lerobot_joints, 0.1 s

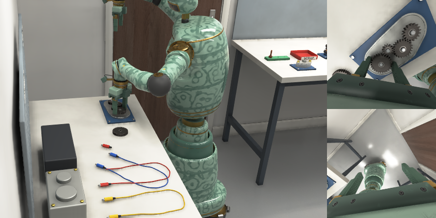R joints 127 46 -94 97 156 -128 98, 494 -242 248, 0 0 -100, 0 -100 0, 110. L joints 88 87 -86 138 113 -102 57, 334 349 34, 1 1 -100, -44 -90 -2, 57. Torso joints 265. Base. Camera -62 2043 948, 10 -88 -46, -99 -15 7
{"right_j1.pos": 126.6, "right_j2.pos": 46.2, "right_j3.pos": -93.8, "right_j4.pos": 97.0, "right_j5.pos": 155.7, "right_j6.pos": -128.3, "right_j7.pos": 98.4, "right_grip.pos": 100, "left_j1.pos": 87.7, "left_j2.pos": 87.2, "left_j3.pos": -86.2, "left_j4.pos": 138.2, "left_j5.pos": 113.4, "left_j6.pos": -101.9, "left_j7.pos": 57.0, "left_grip.pos": 52, "t1.pos": 264.7, "forward.pos": 0.0, "left.pos": 0.0, "turn_left.pos": 0.0}

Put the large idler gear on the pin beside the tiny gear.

{"right_j1.pos": 126.6, "right_j2.pos": 46.2, "right_j3.pos": -93.8, "right_j4.pos": 97.1, "right_j5.pos": 155.7, "right_j6.pos": -128.3, "right_j7.pos": 98.4, "right_grip.pos": 100, "left_j1.pos": 87.2, "left_j2.pos": 87.2, "left_j3.pos": -86.6, "left_j4.pos": 138.1, "left_j5.pos": 112.6, "left_j6.pos": -101.2, "left_j7.pos": 56.7, "left_grip.pos": 43, "t1.pos": 264.8, "forward.pos": -0.1, "left.pos": -0.2, "turn_left.pos": 0.0}
